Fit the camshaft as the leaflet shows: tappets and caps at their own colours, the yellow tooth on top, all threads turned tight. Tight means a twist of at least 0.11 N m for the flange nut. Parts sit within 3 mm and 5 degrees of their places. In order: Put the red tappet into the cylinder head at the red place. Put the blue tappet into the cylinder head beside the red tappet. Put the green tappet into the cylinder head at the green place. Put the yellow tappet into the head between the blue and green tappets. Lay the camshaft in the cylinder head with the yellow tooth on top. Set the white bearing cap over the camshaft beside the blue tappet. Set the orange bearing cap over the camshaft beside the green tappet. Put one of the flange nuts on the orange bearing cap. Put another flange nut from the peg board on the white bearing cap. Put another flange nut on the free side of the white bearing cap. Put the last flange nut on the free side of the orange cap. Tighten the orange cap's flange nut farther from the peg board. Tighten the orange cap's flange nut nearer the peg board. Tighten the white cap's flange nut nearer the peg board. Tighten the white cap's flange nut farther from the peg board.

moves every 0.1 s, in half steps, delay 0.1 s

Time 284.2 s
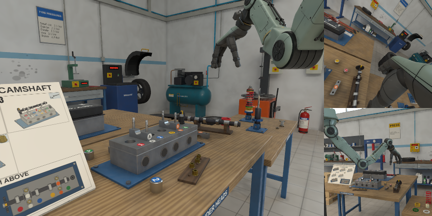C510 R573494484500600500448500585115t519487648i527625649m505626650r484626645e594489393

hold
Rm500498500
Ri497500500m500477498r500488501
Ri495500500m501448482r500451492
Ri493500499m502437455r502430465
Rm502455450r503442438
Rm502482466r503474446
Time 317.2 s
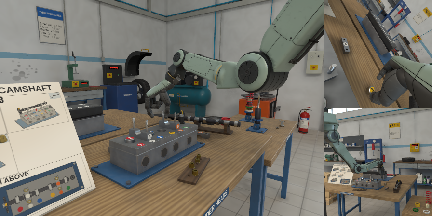C510 R496552472510596525405502532027t519524649i519588650m508552589r486549580e563504379

R493538522516502498500
R501522510
R502512504
R502506501
hold
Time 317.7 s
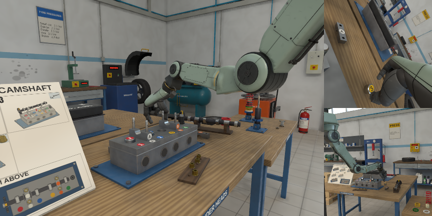C510 R496558476511594531406500533027t519524649i519588650m508552589r486549580e563504378

hold
hold
R503520507
R504542512
R505548515
R506540513
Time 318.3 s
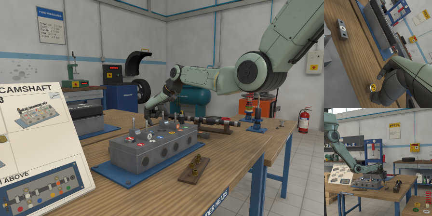C510 R496564478511594531406501533027t519524649i519588650m508552589r486549580e562502380

R504522505
R500506500
hold
hold
hold
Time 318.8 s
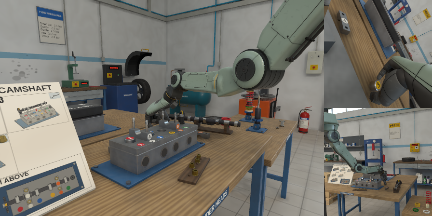C510 R497568479511594531406500533027t519524649i519588650m508552589r486549580e562502381

hold
Rt500504500i500497500
Rt500508500i501493500
Rt500510499i501490500
Rt500505500i500495500
Rt500504500i500495500
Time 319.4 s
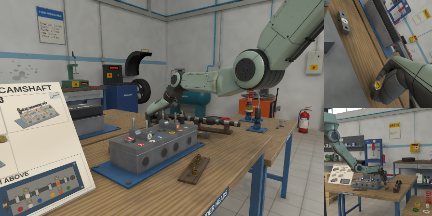C510 R497568479511594531406500533015t519532649i520581650m508552589r486549580e562502381

Rt501503499i501496499r500500499
Rt501510497i502489497m500500497r500500497
Rt502517495i503483495m500499496r500500496
R500490500t501518495i502483495m500500496
R501470498t501519495i502483495m500500496r500500497
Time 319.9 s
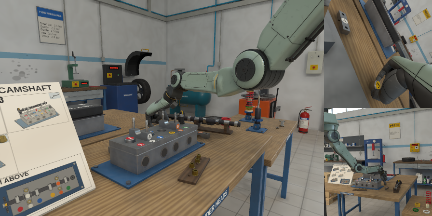C510 R497568479511594531406500533013t520534648i521579650m508552586r486549576e562502381

R498454484503500499500t502518495m500500496r500500497
R495446461m500500496r500500497
R490444438503498499500i503482495m500500496r500501497
R482444426503498499500
R474448416502498497500m500500496r500501497
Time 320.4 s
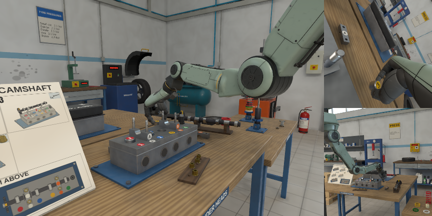C510 R495554469511593534405499532012t519534648i521579650m508552580r486549572e565509370

R468450414502496497500
R464452412501494498500m500501498r500501497
R467456409500494500500
R478462409498492499500
R503474408497490498500
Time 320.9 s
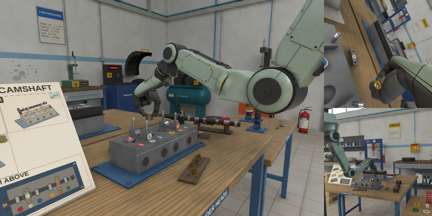C510 R486541445510593537404500528013t519534648i521578650m508553577r486551568e565515358

R528488413496488499500
R552504424494488501500
R563516441493490500500
R553520463496494499500
R534520481497496501500
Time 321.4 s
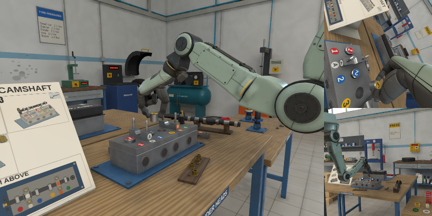C510 R497540425506594535402500518013t519534648i521578650m508553577r486551568e577521345

R514518493
R503514499
R500508500498500499500
hold
R500500500
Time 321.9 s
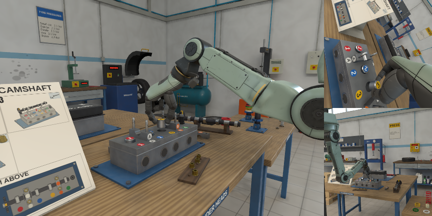C510 R500544423506594533401500517013t519534648i521578650m508553577r486551568e579522343

hold
hold
R501510498
R502522497
R502526497
R501522498
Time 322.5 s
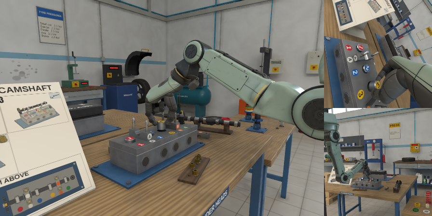C510 R500547423506594533401500517013t519534648i521578650m508553577r486551568e580522342

R500512500
hold
hold
Rt501509498i501491498
Rt500499500i500499500
Ri500501500
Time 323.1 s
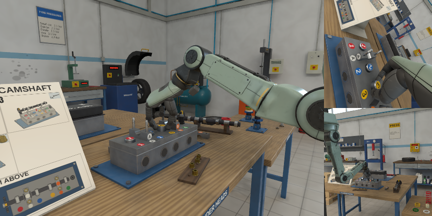C510 R500549422505594533401500517014t519533648i521579650m508553577r486551568e580522341

hold
Rt500500499i500501500
Ri500502500
Rt500496500i499506500m500500501r500500501
Rt500492501i499509500m500499506r500498505
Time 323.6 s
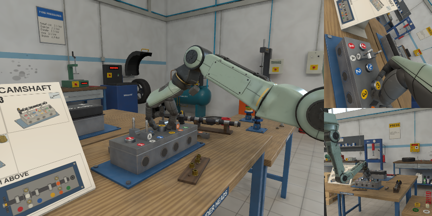C510 R500549423506594533401500517017t519531648i520580650m508553577r486551568e580522341

Rt500494501i499509500m500500507r500499506
Ri499507500m500500507r500499507
Rt501499500i500501500m500500507r500499506
Rt501499500i500498500r500499505
R501494498
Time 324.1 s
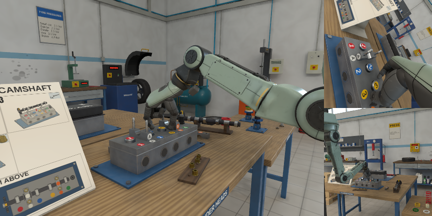C510 R500550423506594533401500517027t519525649i519590650m508552587r486548577e580522341

R499480497t501499500i500498500m500500502
R499472494
R499472494
R499480497
hold
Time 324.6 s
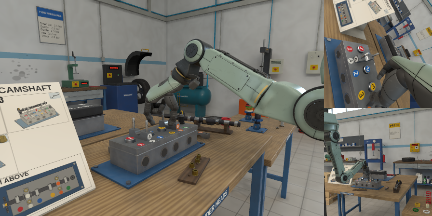C510 R500544421505594533401500517027t520524649i519588650m508552590r486548579e579522342

hold
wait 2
Ri500502501
Rt500492502i501510502m499501511
Rt500478502i505523502m497517541
Rt500472500i509530499m496547555
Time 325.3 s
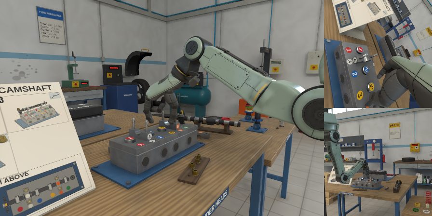C510 R500543422506594533401500517044t519514651i521600652m507554608r486548579e579522342

Rt500473497m501568542
Ri506514497m503548517
Rm503527502
Rm501511500
hold
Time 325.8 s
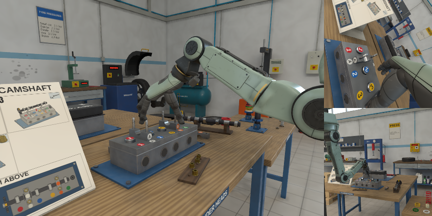C510 R500543422506594533401500517115t519488648i530625649m508623650r486548579e579522342

hold
R506484502500506500500t500503501i500493501m500495500
R511468505499516502500t500506501i500490501m500491500
R519458515498526503500t500509501i500489501m500489500
R525456524498532503500t500510500i501490500m500489500
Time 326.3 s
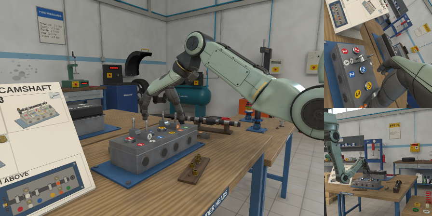C510 R503538423508594532404499528103t519494649i530615650m508617650r486548579e578521343

R529458529497536505500t500510500i501490500m500489500
R531464533497538508500t500510500i500490500m500489500
R534474539497538508500t500510500i500490500m500490500
R536484543497538508500t500511500i500489500m500490500
R536498550497538508500t500510500i500489500m500489500
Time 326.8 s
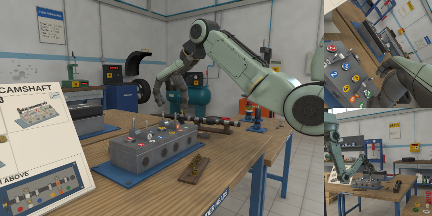C510 R512529433511596525420494560070t519510649i531598650m508599650r486548579e577521347

R538508556497536508500t500510500i500489500m500489500
R539518561496536507500t500510500i500495500m500495500
R541528565496536507500t500509500i500495500m500495500
R542532568496536507500t500501500
R540532570496538507500t501506499i499494499m500493499r500500498
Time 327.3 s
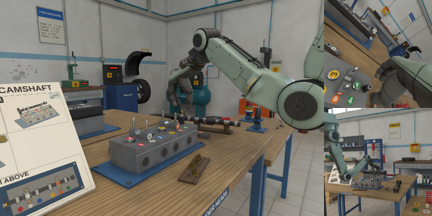C510 R523535450512598516447493584045t519523649i531587650m508588650r486548579e577519352

R540532570496538507500t500501500i500500499m500499500r500500501
R539530569496536507500t500503500i500499500m500499500r500500501
R540528567496536507500t499500500i500502500m500502500
R540524567497538505500
R539522564498538506500i500501500
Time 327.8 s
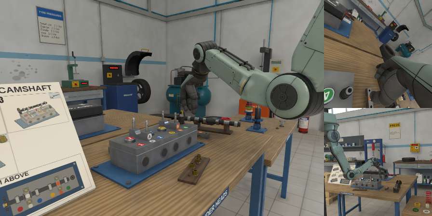C510 R534543468509599506481496598041t519526649i530586650m508586650r486548580e575515363

R539520561498536506500
R539516561498536506500
R539514561498538506500
R538512559498538506500
R536510557498538506500
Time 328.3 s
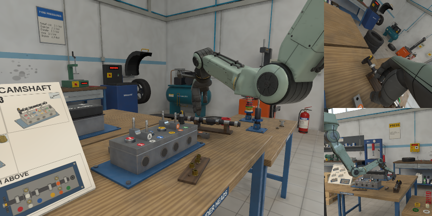C510 R545548485504600501517498598042t519526648i530586650m508587650r486548580e573509376

R536508557499538504500
R537508553499536504500
R531506544501530503500
R523504534502524501500
R511506519502514501500
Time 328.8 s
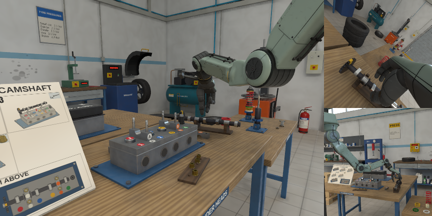C510 R554550498500600499547501588042t519526648i530586650m508587650r486548580e572499388

R503510507502506501500
R500508500
hold
R501502498
hold
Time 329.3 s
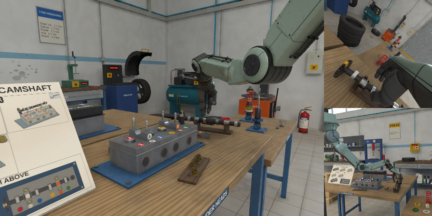C510 R555551499499600500549500587042t519526648i530586650m508587650r486548580e572499389

hold
hold
R500522500
R500544500500502500500
R502550501500504500500
R501542503500504500500
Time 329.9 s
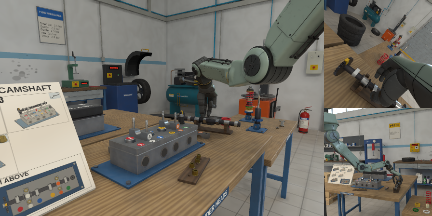C510 R555558499499600500550500586042t519526648i530586650m508587650r486548580e572499389

R500524500
hold
hold
hold
hold
